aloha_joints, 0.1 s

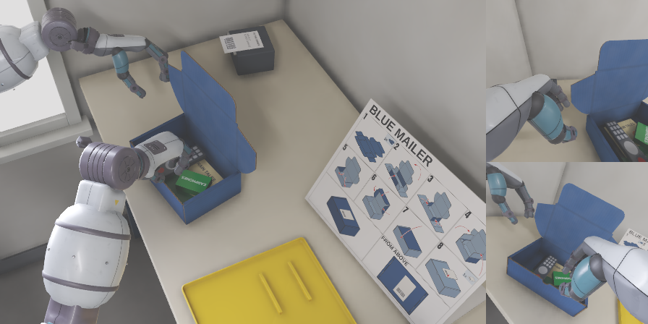R joints 26 12 -29 116 5 -78 30, 638 -1 120, 16 16 -97, 98 11 18, 21, tips 21 36 153, 30 78 155, 6 77 155. L joints 31 36 -15 98 54 -52 23, 750 244 144, 16 -52 -84, -98 0 -19, 51, tips 22 -22 154, 30 -93 155, 6 -93 155. Torso joints 553. Base. Camera 290 -752 1141, 38 51 -77, 80 -60 0
[0.534, 0.628, -0.257, 1.714, 0.939, -0.914, 0.403, 0.43, 0.022, -0.022, 0.154, 0.030, -0.093, 0.155, 0.006, -0.093, 0.155, 0.459, 0.215, -0.499, 2.028, 0.084, -1.361, 0.522, 0.18, 0.021, 0.036, 0.153, 0.030, 0.078, 0.155, 0.006, 0.077, 0.155, 0.553, 0.000, 0.000, 0.000]

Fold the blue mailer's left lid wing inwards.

[0.569, 0.591, -0.272, 1.646, 0.983, -0.893, 0.369, 0.43, 0.022, -0.022, 0.154, 0.030, -0.094, 0.154, 0.006, -0.094, 0.155, 0.406, 0.214, -0.519, 2.049, -0.020, -1.325, 0.637, 0.11, 0.022, 0.045, 0.151, 0.030, 0.072, 0.154, 0.006, 0.074, 0.154, 0.554, 0.000, 0.000, 0.000]
